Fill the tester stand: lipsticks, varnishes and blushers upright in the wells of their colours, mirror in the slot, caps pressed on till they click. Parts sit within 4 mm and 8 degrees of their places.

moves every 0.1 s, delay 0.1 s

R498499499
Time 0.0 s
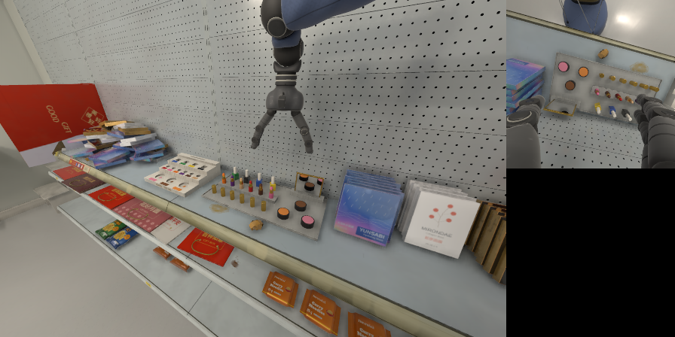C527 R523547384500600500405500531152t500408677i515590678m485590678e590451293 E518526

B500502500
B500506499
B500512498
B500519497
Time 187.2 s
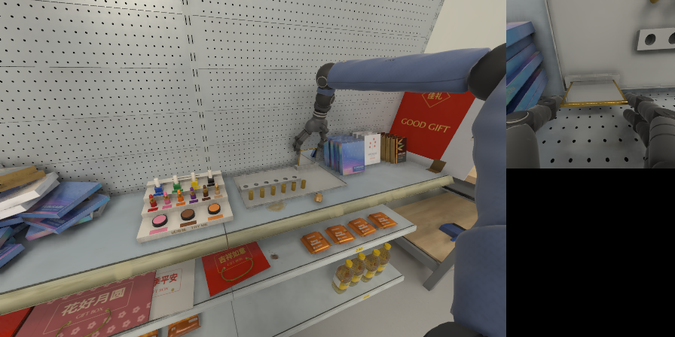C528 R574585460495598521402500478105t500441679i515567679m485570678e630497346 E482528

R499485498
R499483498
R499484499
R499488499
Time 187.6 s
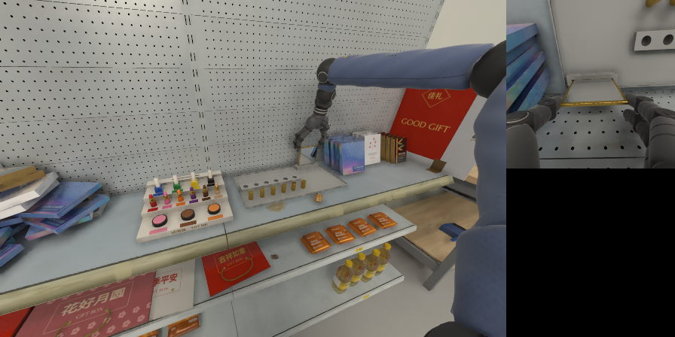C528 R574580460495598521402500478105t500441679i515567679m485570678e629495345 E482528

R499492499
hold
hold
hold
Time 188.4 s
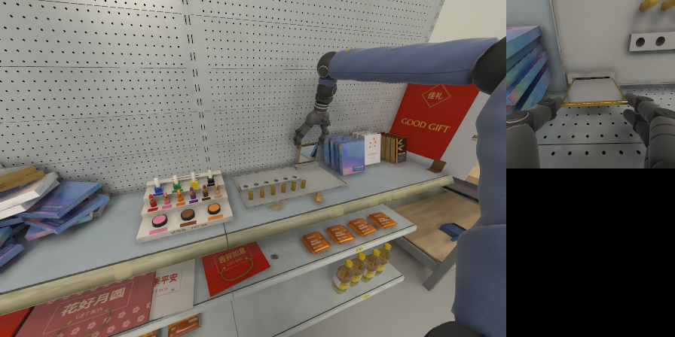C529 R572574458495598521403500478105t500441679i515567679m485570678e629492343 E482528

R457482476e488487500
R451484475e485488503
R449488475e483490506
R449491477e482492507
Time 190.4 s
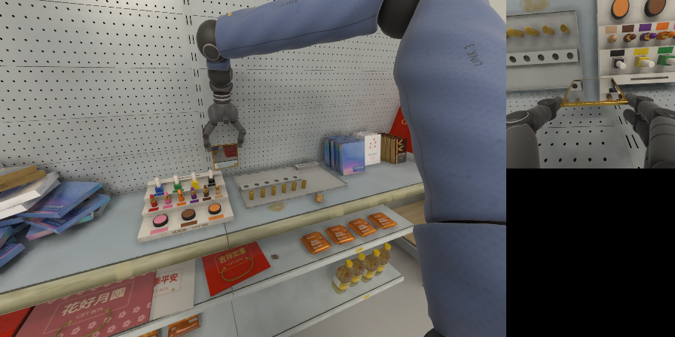C528 R465562415496598521402500479105t500441679i515567679m485570678e566467351 E482528

R446499482500500500500e455501504
R447500483e455502503
R451500486e458503502
R457502489e460498496
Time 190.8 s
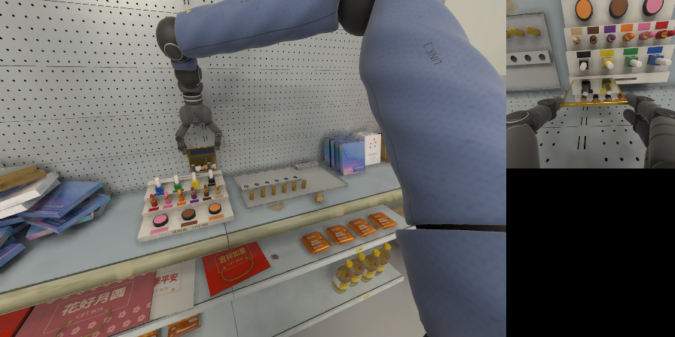C528 R443563408496598521402501479105t500441679i515567679m485570678e547467352 E482528

R466503494e466494491
R474503498e474498494
R486504500500500501500e487504501
R496506500
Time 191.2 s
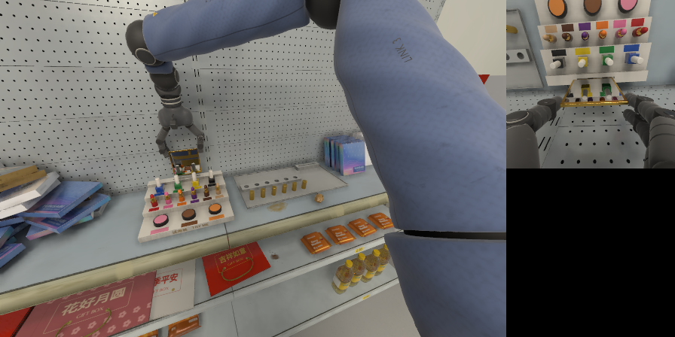C528 R430564406496598521402501479105t500441679i515567679m485570678e536465349 E482528

R500504499
hold
hold
hold
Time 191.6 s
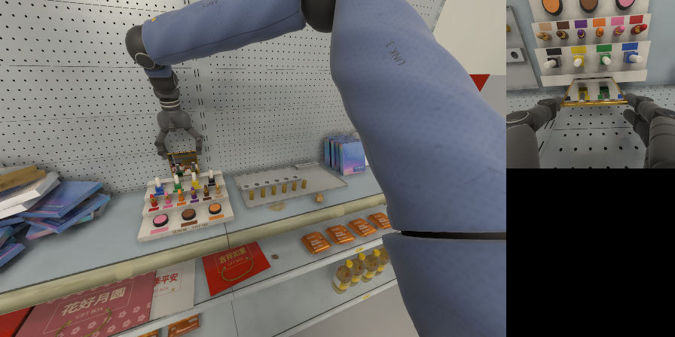C528 R429566406496598521402500479105t500441679i515567679m485570678e536466349 E482528

hold
hold
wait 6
R500500498
R500502498
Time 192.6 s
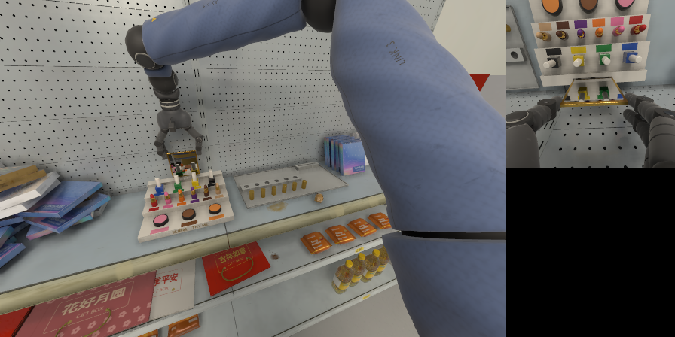C528 R429566406495598521402500479105t500441679i515567679m485570678e536466349 E482528

R500503499
R499502499
R499502499
R499503498
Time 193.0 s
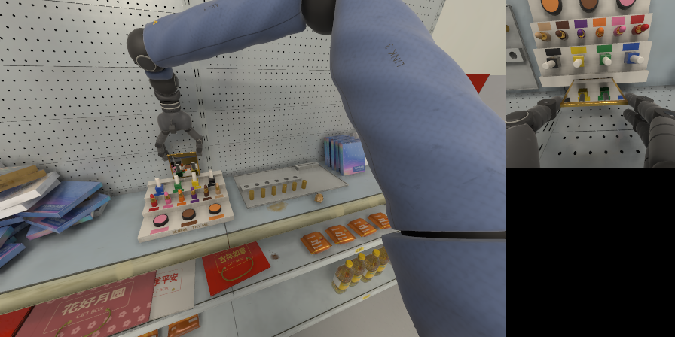C528 R429568406495598521402500479105t500441679i515567679m485570678e536467350 E482528

R500503498
R500503499
R499503499
R499504498
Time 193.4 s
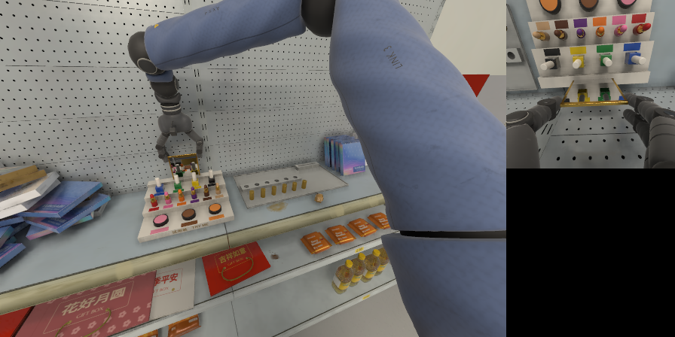C528 R429570406495598521402500479105t500441679i515567679m485570678e536468351 E482528

R499504498
R500503498
R500503498
R499502499
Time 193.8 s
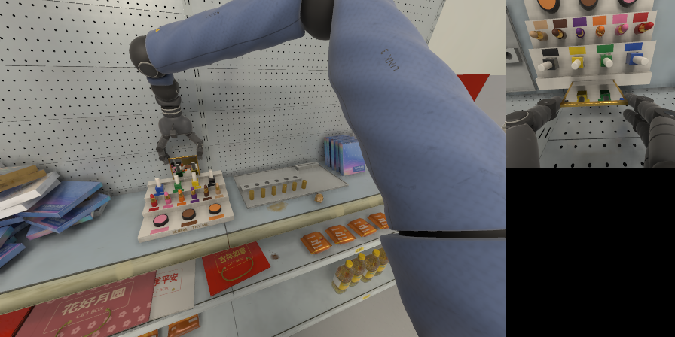C528 R429572406495598521402500479105t500441679i515567679m485570678e536469352 E482528

R499501499
hold
hold
hold
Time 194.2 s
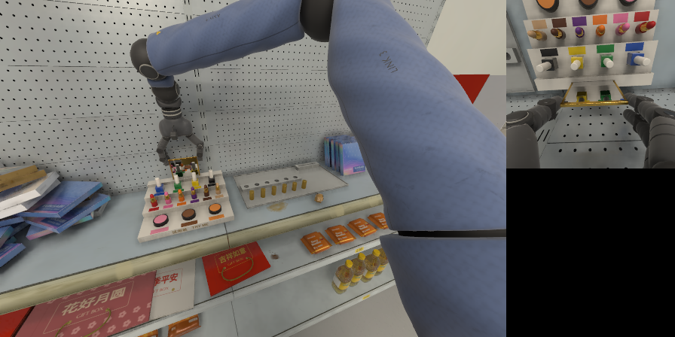C528 R429573406495598521402500479105t500441679i515567679m485570678e536469352 E482528

Rt500506500i500492501
R499497499t500500499i500500501
R499496499t500498500i500501500m500502500
R500496498t500497500i500502500m500503500
R500495498t500496501i500503500m500505500
R499494498t500488500i500508500m500508500
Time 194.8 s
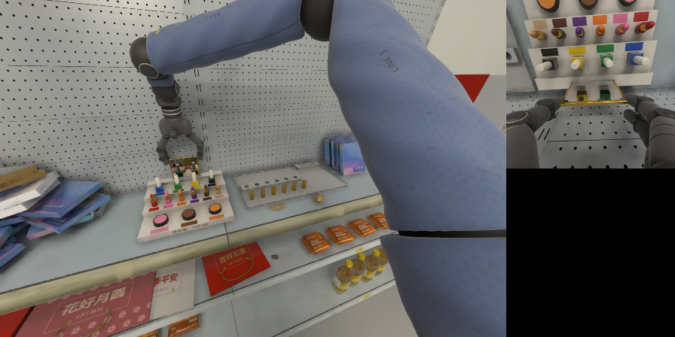C528 R429572406495598521402500479110t500438678i515569679m485572678e536468352 E482528

R499491499t500487499i500508499m500505500
R499488499t500489498i500504499m500502500e497495496
R499486498t500494498m500499500
R499487498t500497499
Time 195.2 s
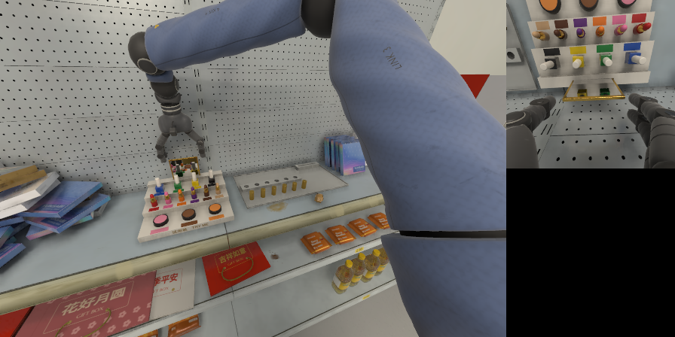C528 R429569406495598521402500479129t500425677i515576679m485577678e536466350 E482528

R499489499
R499492499t500498500
Rt500499500
hold
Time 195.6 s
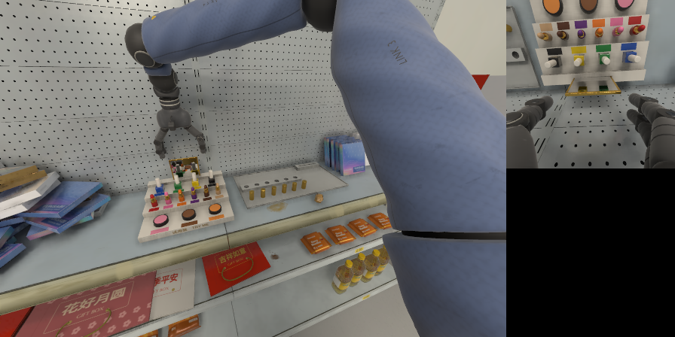C528 R429565406495598521402500479132t500422677i515576678m485577678e536465349 E482528

Ri500501500
hold
hold
hold
R500499499
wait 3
R505497498499494499500t500508500i500492500m500492500
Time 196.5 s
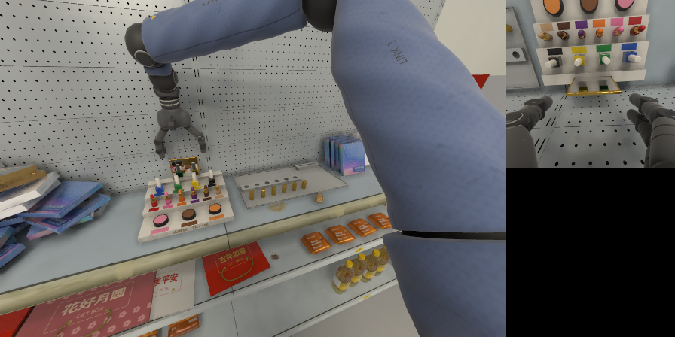C528 R429565406495598521402500479132t500422677i515577678m485577678e536465349 E482528

R512495498499489499500t500512500i500489500m500488500
R524494499498485498500i500489500m500488500
R533495500498483498500t500507500i500489500m500488500e530496498
R541496500498483498500t500504500i500489500m500488500e537495497
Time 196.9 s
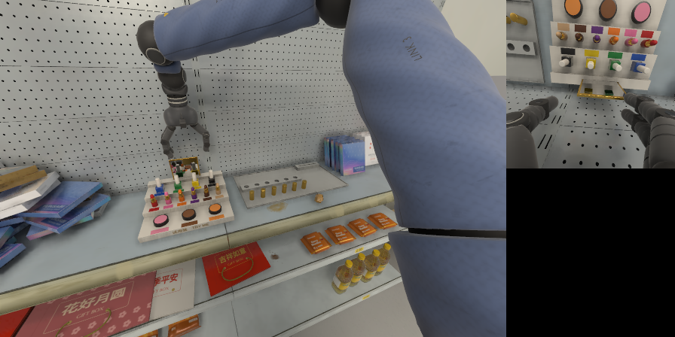C528 R439564406494598518408502460108t500434677i515565678m485564678e546463348 E482528

R547497500498483498500t500504500i500489500m500488500e542496497
R550498500497483498500t500506500i500489500m500488500e544498497
R552499500497483497500t500508500i500488500m500488500e542499496
R551500499498483497500t500509500i500488500m500488500e540499495
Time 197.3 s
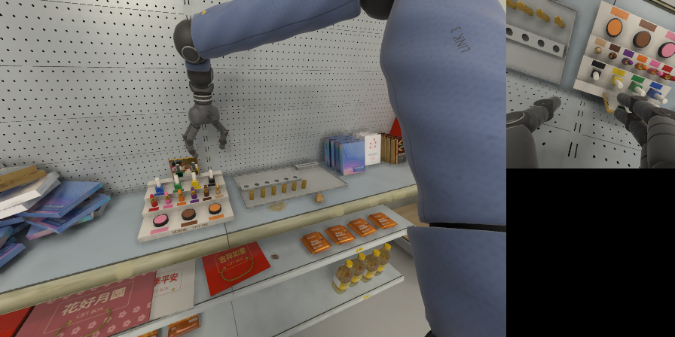C528 R460563407493599512422502438088t500440677i515552678m485550678e565461346 E482528

R552500500498484497500t500509500i500488500m500488500e540499493
R552501500498485498500t500509500i500488500m500488500e542508498
R552502500497485498500t500511500i500489500m500495500e543514502
R552503500497485497500t500512500i500495500m500495500e538512500
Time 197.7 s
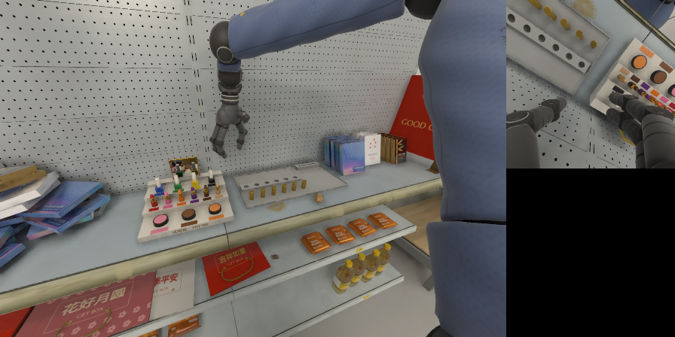C528 R482564408493599508439502421064t500451677i515538678m485537678e584463344 E482528

R551503500498485497500t500512500i500496500m500497500e534506494
R551504499498485497500t500501500m500498500e532503490
R551504499498484497500t500505499i500493499m500493499
R551506500498484497500t500501500i500499500m500499500
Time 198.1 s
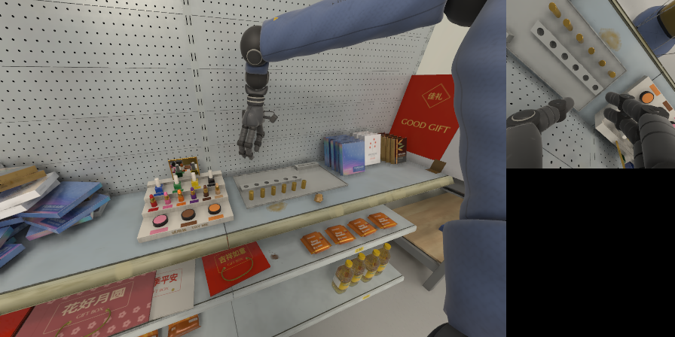C528 R504567408494600503459501409052t500459677i515533678m485534678e599465340 E482528

R551507501498485497500t500509499i500495499m500495499e527504490
R551509500498485497500t500503500i500502500m500502500e524504489
R551510500498484497500t500503500i500502500e523504489
R550512500498484497500e527514496
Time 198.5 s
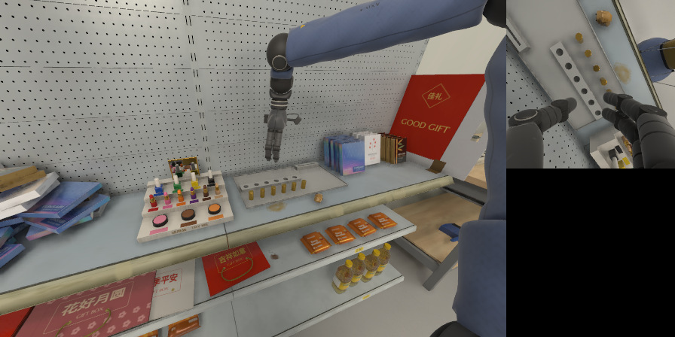C528 R526571408497600499481499402045t500465676i515532678m485532678e611467335 E482528

R549513500498484497500e529521502
R548518500498483496500
R544521500498483496500
R534523499498484497500
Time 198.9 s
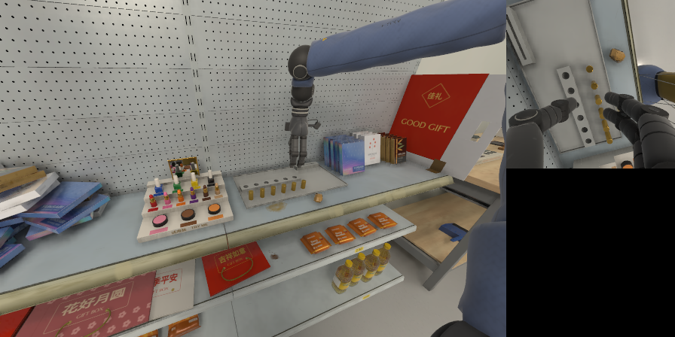C528 R547579409501600496506496400046t500465676i515533678m485533678e622474334 E482528

R526525499498485497500
R515524500499489497500
R507521499500492498500
R502515499500495499500
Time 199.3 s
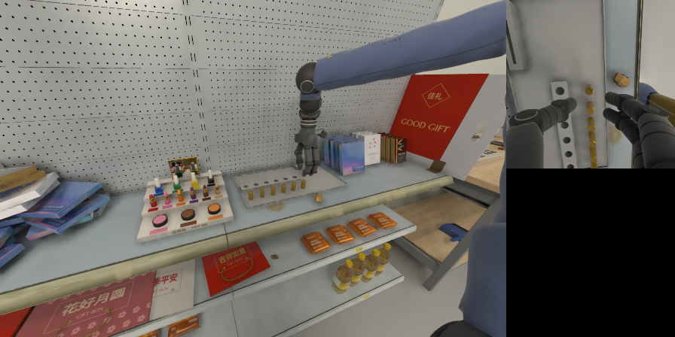C528 R555589409504600494523493403046t500465676i515533678m485533678e625478336 E482528

R501509498
hold
hold
R499498499
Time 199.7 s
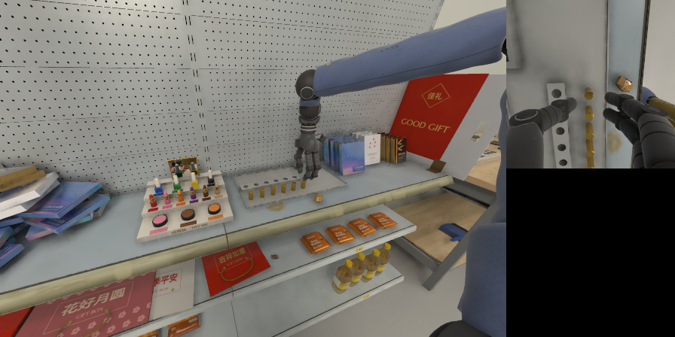C528 R555592409505600494525493403046t500465676i515533678m485533678e625479337 E482528

hold
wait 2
R498506499t500504500i500496500m500497500
R497514500500501500500t500512500i500488500m500489500
R498519500
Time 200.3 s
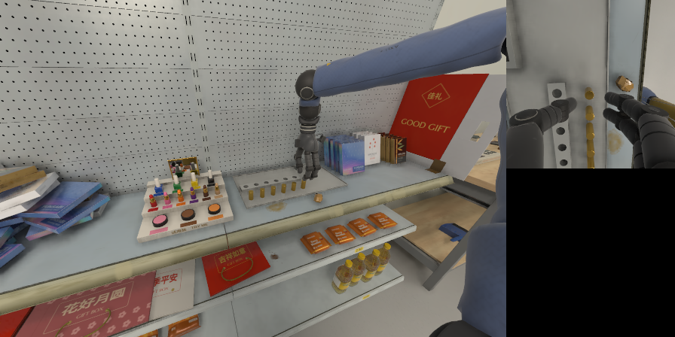C528 R555594409505600494524493403043t500467676i515532678m485532678e625481338 E482528

R498519500t500512500i500488500m500489500e507518510
R498515499t500510500i500490500m500489500e509521510
R499511499t500503499i500497499m500498499e508518508
R499506498t500502500i500497500m500498500e505512505
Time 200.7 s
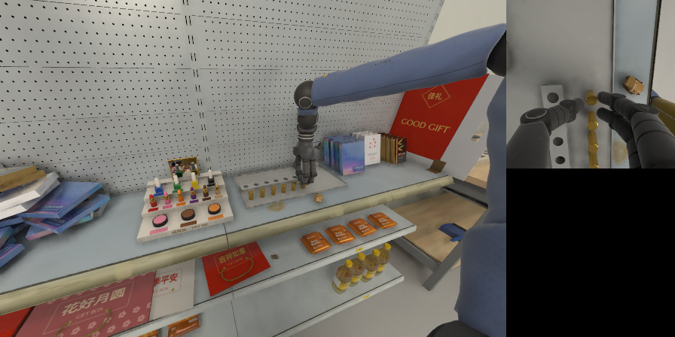C528 R554602410505600494524493403015t500481677i515518678m485519678e627488342 E482528

R499502498t500502500m500499500
Rt500508498i500494499m500494499
R499499499t500512495i500491496m500491497
Rt500513495i500489496m500491497
